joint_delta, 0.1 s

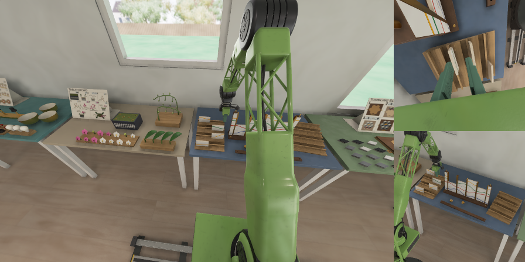R joints -7 40 106 -7 34 -77, 827 80 939, 0 -7 -100, -100 0 0, 28. Torso joints 663. Base. Camera 21 204 1588, 71 8 -70, 11 -99 0

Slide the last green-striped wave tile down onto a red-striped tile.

R484537470499494518500
